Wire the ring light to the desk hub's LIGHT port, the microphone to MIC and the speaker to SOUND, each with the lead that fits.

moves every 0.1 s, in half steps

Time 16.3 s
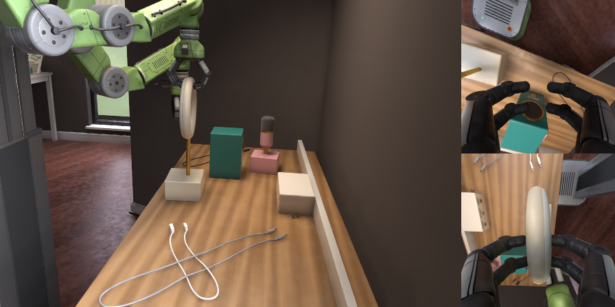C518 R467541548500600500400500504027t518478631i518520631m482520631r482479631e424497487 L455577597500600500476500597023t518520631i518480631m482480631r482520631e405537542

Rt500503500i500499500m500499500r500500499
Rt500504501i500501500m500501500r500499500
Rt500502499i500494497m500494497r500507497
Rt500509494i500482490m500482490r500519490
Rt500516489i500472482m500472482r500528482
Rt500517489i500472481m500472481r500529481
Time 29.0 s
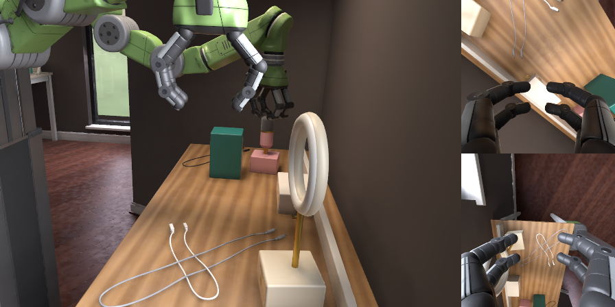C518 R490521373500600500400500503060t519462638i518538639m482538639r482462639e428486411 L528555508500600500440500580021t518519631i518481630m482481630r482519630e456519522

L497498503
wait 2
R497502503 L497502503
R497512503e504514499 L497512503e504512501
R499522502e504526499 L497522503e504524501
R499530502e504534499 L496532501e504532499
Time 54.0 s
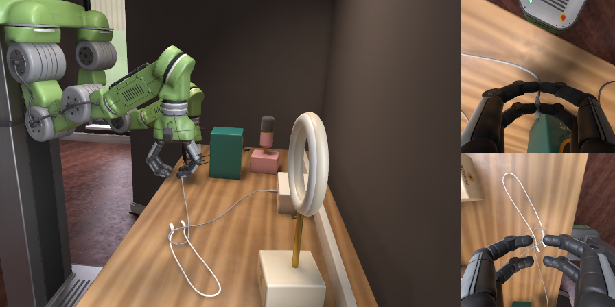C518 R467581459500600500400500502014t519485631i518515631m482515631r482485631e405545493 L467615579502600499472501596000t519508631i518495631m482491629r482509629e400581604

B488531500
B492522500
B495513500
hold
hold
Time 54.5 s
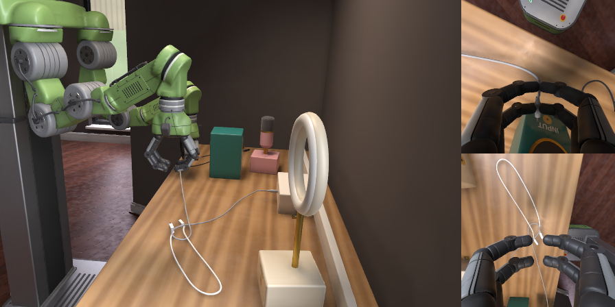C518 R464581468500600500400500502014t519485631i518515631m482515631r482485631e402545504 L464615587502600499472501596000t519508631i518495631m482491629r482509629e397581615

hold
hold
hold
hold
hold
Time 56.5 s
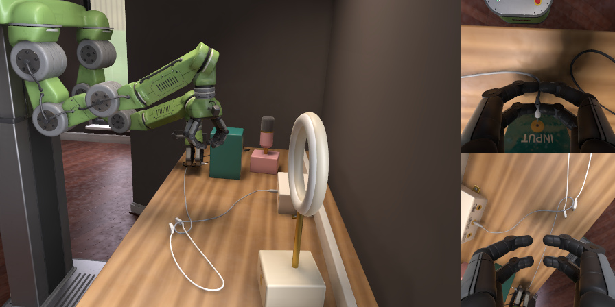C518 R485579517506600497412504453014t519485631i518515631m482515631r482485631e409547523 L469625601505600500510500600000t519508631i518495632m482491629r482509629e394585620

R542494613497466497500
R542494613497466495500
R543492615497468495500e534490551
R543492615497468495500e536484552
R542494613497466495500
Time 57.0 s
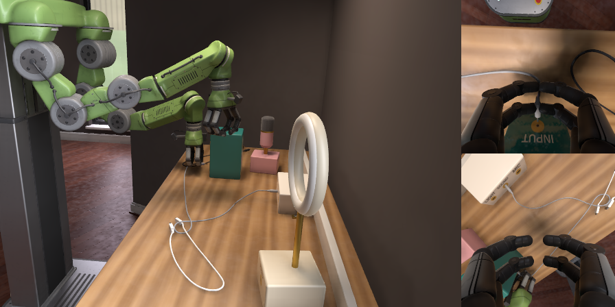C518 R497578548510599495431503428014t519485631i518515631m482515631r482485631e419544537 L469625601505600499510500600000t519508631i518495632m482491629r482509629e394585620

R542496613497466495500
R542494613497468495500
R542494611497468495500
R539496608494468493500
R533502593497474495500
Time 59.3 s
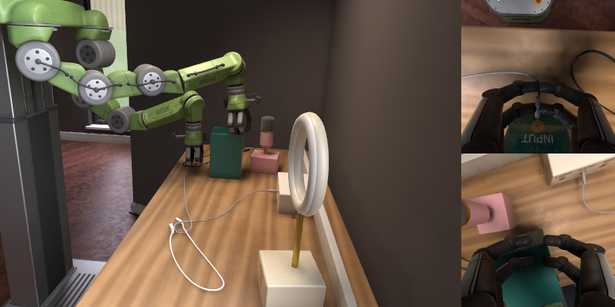C518 R513587588516598495464501407014t519485631i518515631m482515629r482485630e433537560 L469625601505600499510500599000t519508631i518495632m482491629r482509629e395585620

L516504500500504500500
L516504500500504500500
Rm500501505 L515502500500504500500
L514498498
Rr500497505 L514498498
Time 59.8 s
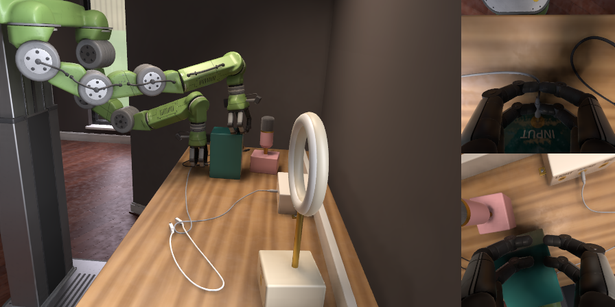C518 R513587588516599495464501407014t519485631i518515631m482515630r482485630e433537560 L473626601505600499513500599000t519508631i518495632m482491629r482509629e398584619

L516498498
Rm500502505 L518498499
L520498499
L522496498
Rr500497504 L526496497
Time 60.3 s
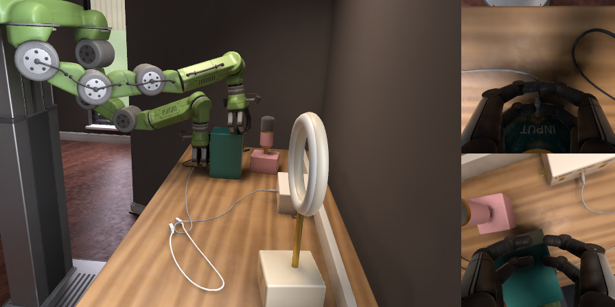C518 R513587587517598495464501407014t519485631i518515631m482514631r482485631e433537560 L476626601505600499513500599000t519508631i518495632m482491629r482509629e401584619

Rm500503504 L524498498
Rm500504504 L523496500
hold
L522496498
Rm500505504
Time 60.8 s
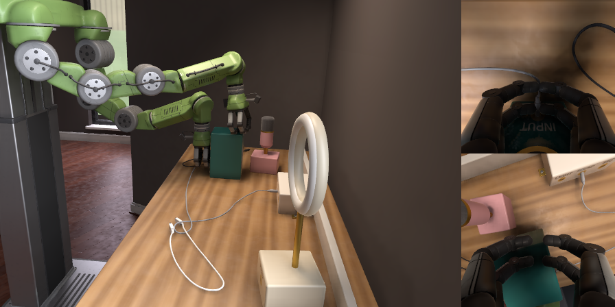C518 R513587587517598495464501407014t519485631i518515631m482514631r482485631e433537560 L477626601505600499513500599000t519508631i518495632m482491629r482509629e402583618

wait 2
Rm500506504r500496503 L516498498
L512498499
L506498500
L502498499
Rm500506505 L500498500
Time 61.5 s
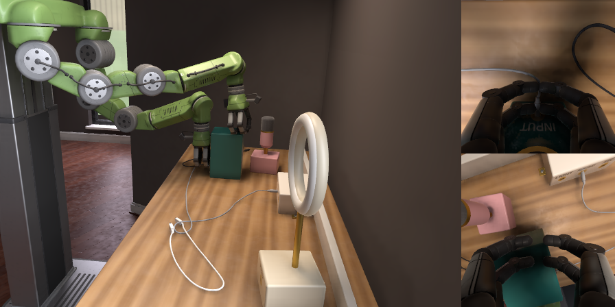C518 R513587588516598495464501407014t519485631i518515631m482514630r482486630e433537560 L477626601506600499513500599000t519508631i518495632m482491629r482509629e401584619

Rm500506505r500495504 L498500499
Rr500495505
hold
Rm500506506r500494505
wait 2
R497524497t500496500i500504500m500511506r500489505 Lt500483486i500526477m500524482r500476482
R497520497r500488505 Lt500493493i500512489m500512492r500488492
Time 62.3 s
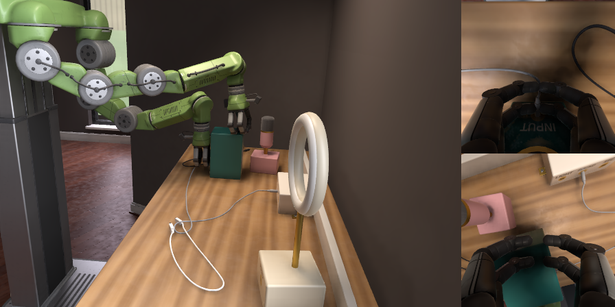C518 R513587588516599494464501407015t519484631i518516631m482515630r482486630e433537560 L477626601505600499513500599000t519508631i518495632m482491629r482509629e401584619

R497512497t500497500i500503500m500512506r500487505 Lt500507498i500493497m500496499r500504499
R498504499m500513507r500486506 L500500500t500511500i500486499m500490501r500510501
R498490499m500513506 Lt500512501i500484500m500488502r500511502
R495480497499500498500m500512505r500490504 Lt500507501i500489501r500510502
R492470492501502498500 L498494499i500496501m500496501r500504501
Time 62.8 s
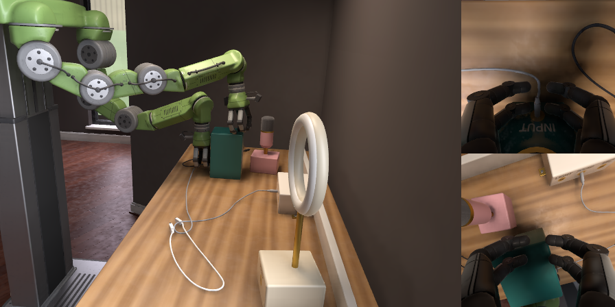C518 R513585588516599494464500407021t519481631i518518631m482526635r482473635e433536560 L477626601505600499513500599023t519520630i518480630m482480630r482519631e401584619

R487462483502504499500t500498500i500503500m500498497r500503497 L494486500m500500501r500501500
R477470460502508501500t500497500m500495495r500505496 L486476504m500501500r500499500
R467488436502512501500i500503500m500494495r500506496 L480468509t500499500
R456508412503518503500r500503498 L470464527501500502500r500499500
R451520393503522505500 L460466544501500504500
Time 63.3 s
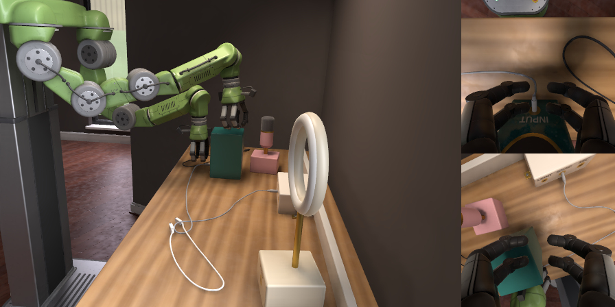C518 R506580575516599495456503410027t519479631i518521631m482523631r482477631e427541552 L473619604505600499513500599023t519519630i518480631m482480631r482520631e398581620

R450528387503524505500 L449476565501500504500
R447530386503524505500 L441484582502500506500
R448530388503522505500 L443490581502500506500
R447530386502524506500 L452492570502500506500
R447530386502524508500 L466496550
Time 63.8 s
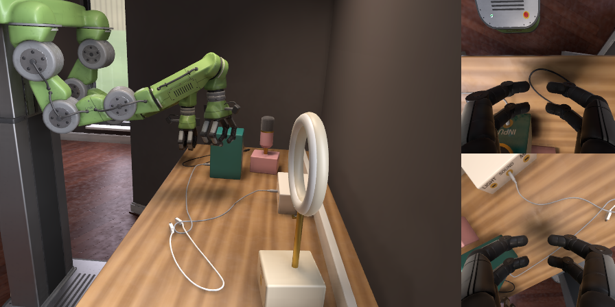C518 R492588545512599497437505422027t519478631i518522631m482522631r482478631e414554536 L459615624502600499513501599023t519519630i518480631m482480631r482520631e385578626

R450530387504524507500 L477498531
R450530387504524507500 L490500515503500503500
R448532388502524506500
R448540389502524506500 L498500501
R449546393502524506500
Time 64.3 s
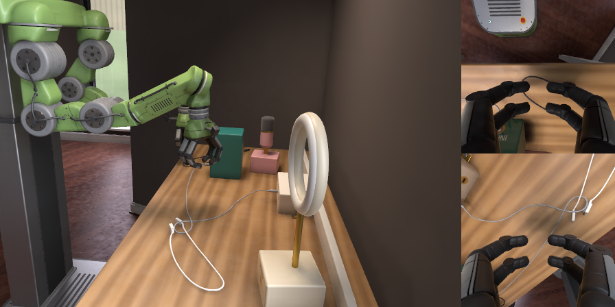C518 R479596515507600499421505438027t519478631i518522631m482522631r482478631e402561523 L456614628500600500513500599023t519519630i518480631m482480631r482520631e383576626

R451556399502524506500
R452564405502524506500
R453570407500522506500 Le498492501
R453570409499522504500
R458562420501522504500
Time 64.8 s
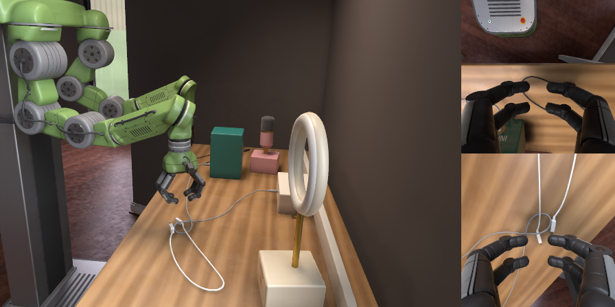C518 R466614488502600500410502457027t519478631i518522631m482522631r482478631e395570515 L456614628500600500513500599023t519519630i518480631m482480631r482520631e383575626

R464552433501518504500
R475538451499512502500
R484522471498508501500
R493508487
hold
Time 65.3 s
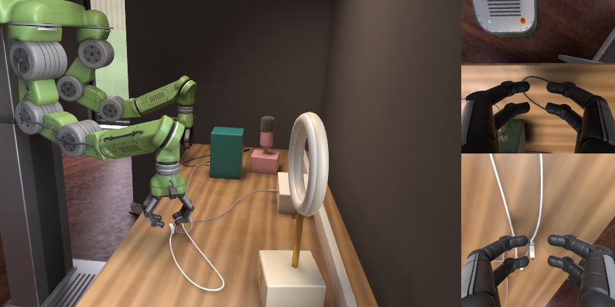C518 R460623477500600500406500467027t519478631i518522631m482522631r482478631e393575511 L456614628500600500513500599023t519519630i518480631m482480631r482520631e383575626

R498498501
hold
R499502502e504510499
R502512506
R504524509
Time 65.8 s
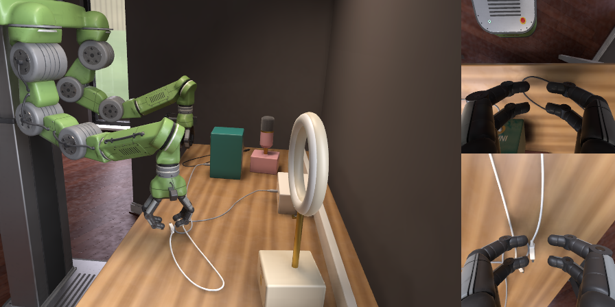C518 R461625477500600500406500467027t519478631i518522631m482522631r482478631e393576511 L456614628500600500513500599023t519519630i518480631m482480631r482520631e383576626

R504526507
R497524503
R491512498
R487504497500500500500
R485498498
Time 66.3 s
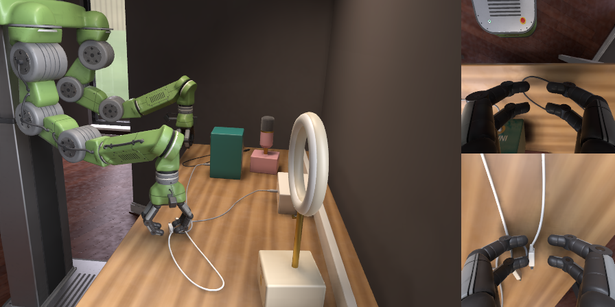C518 R459629477500600500406500467027t519478631i518522631m482522631r482478631e392579512 L456614628500600500513500599023t519519630i518480631m482480631r482520631e383576626

R484498496
R486500495
R486500495
R486500495
R487500497
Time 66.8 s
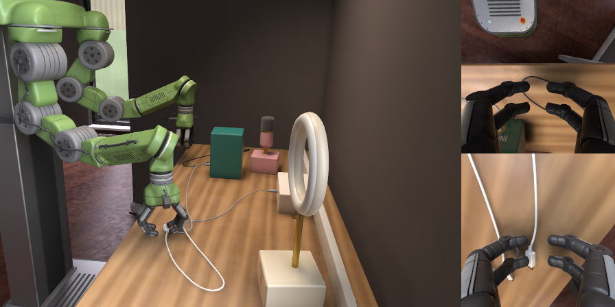C518 R456629476500600500406500467027t519478631i518522631m482522631r482478631e389579512 L456614628500600500513500599023t519519630i518480631m482480631r482520631e383576626

R489500499
R494496500
R507492502
R519490503
R522492505
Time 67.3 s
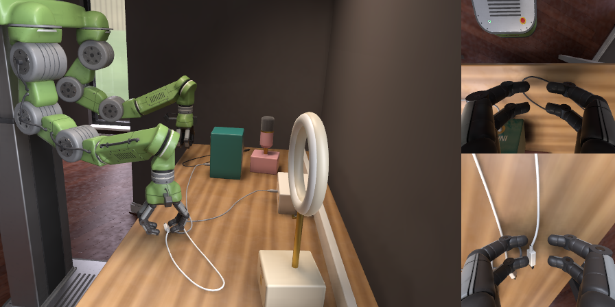C518 R458628476500600500406500467027t519478631i518522631m482522631r482478631e390579512 L456614628500600500513500599023t519519630i518480631m482480631r482520631e383576626

R520494505
R511494503
hold
hold
hold
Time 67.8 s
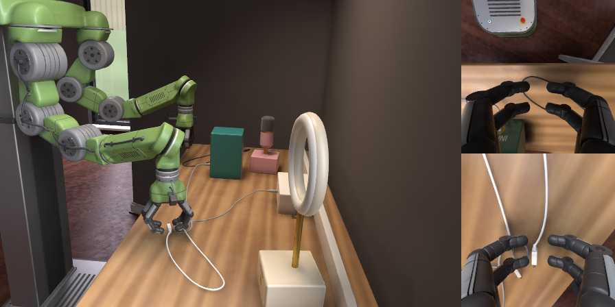C518 R460627477500600500406500467027t519478631i518522631m482522631r482478631e392578511 L456614628500600500513500599023t519519630i518480631m482480631r482520631e383576626

R497492513502500491500t500502500i500497500m500497500r500503500
R496486526506502482500t500501499i500496499m500497499r500503499
R494480539509506473500t500506497i500489495m500489495r500511495
R490476548512508466500t500500499i500499500m500499500r500501500
R487480545510506468500t500504498i500493497m500493497r500507497
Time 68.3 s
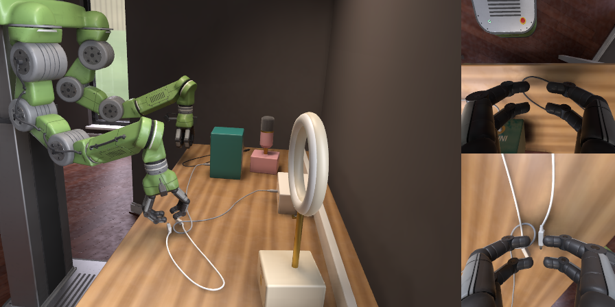C518 R459623486522597506407523471018t519482629i518515629m482516629r482484629e382583516 L456614628500600500513500599023t519519630i518480631m482480631r482520631e383576626

R488488534508504477500t500499502i500504503m500503503r500497503
R494494518505502488500i500503502r500498502
R498500507
hold
Ri500501500r500499500
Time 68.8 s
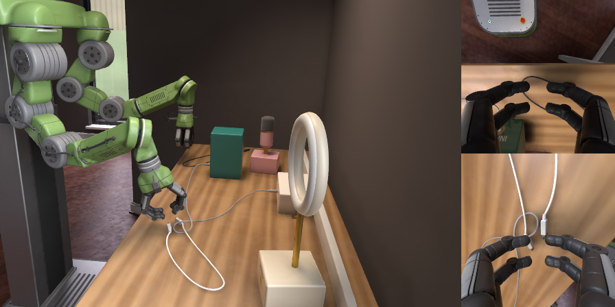C518 R459622489530595508409531473021t519481631i518518631m482518631r482482631e376586519 L456615628500600500513500599023t519519630i518480631m482480631r482520631e383576626

Re505510497
R498506501
R500516500
R500528500
R498536501 L498500501
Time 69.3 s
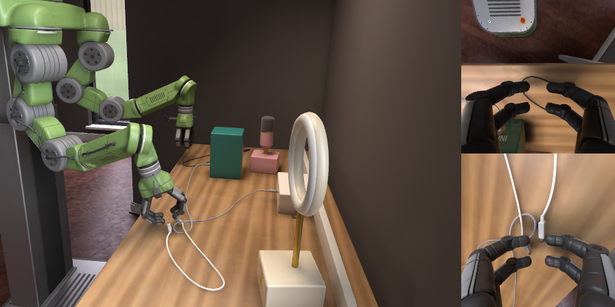C518 R459627489530595509409531473021t519481631i518518631m482518631r482482631e376589519 L456615628500600500513500599023t519519630i518480631m482480631r482520631e383576626

R498532501
R498524501t500504500i500497500m500497500r500503500
R498514501t500506500i500495500m500495500r500505500
R498506501i500495500m500495500r500505500
Rt500504500i500495500m500495500r500505500
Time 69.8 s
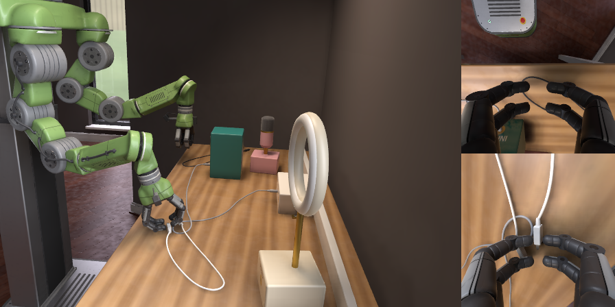C518 R459631489530595508409531473012t519487631i518514631m482514631r482486631e375591520 L456614628500600500513500599023t519519630i518480631m482480631r482520631e383576626

Rt500503500i500495500m500495500r500505500
Rt500503500i500495500m500495500r500505500
Rt500498500i500500499m500495500r500505500
Ri500501500m500495500r500505500
Rt500498499m500495500r500505500
